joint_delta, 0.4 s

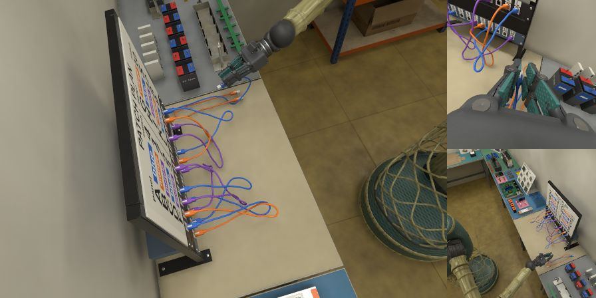R joints 155 98 18 112 34 24 50, 753 -618 968, 94 1 -35, 1 -100 0, 12. Torso joints 620. Base. Camera 981 38 1757, -11 -46 -88, -89 43 -12

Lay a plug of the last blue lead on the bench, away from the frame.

R407624619587677509129488 B500500500
